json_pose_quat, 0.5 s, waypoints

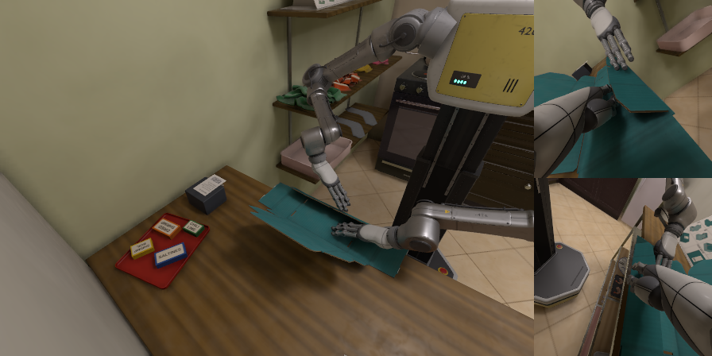R 368 -329 893, -3 -16 -99, 23 96 -17, 40, tips 30 104 101, 29 155 105, 5 166 110, -14 158 103. L 476 -106 833, 1 -13 -99, -3 99 -13, 39, tips 31 -106 97, 29 -156 104, 4 -167 108, -19 -156 105. Base. Camera 1059 24 1599, -56 -54 -63, -65 75 -7
{"right": {"position": [0.368, -0.329, 0.893], "rotation": [0.007, -0.115, -0.990, 0.083], "gripper": 0.040, "thumb": [0.030, 0.104, 0.101], "index": [0.029, 0.155, 0.105], "middle": [0.005, 0.166, 0.110], "ring": [-0.014, 0.158, 0.103]}, "left": {"position": [0.476, -0.106, 0.833], "rotation": [0.002, -0.016, 0.998, -0.064], "gripper": 0.039, "thumb": [0.031, -0.106, 0.097], "index": [0.029, -0.156, 0.104], "middle": [0.004, -0.167, 0.108], "ring": [-0.019, -0.156, 0.105]}, "base": [0.000, 0.000, 0.000]}

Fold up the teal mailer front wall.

{"right": {"position": [0.309, -0.323, 0.870], "rotation": [-0.008, -0.148, -0.988, -0.035], "thumb": [0.030, 0.104, 0.102], "ring": [-0.026, 0.158, 0.103]}, "left": {"position": [0.475, -0.100, 0.823], "rotation": [0.001, -0.014, 0.999, -0.035], "gripper": 0.041, "thumb": [0.028, -0.098, 0.107], "index": [0.029, -0.156, 0.103], "middle": [0.005, -0.154, 0.121]}}
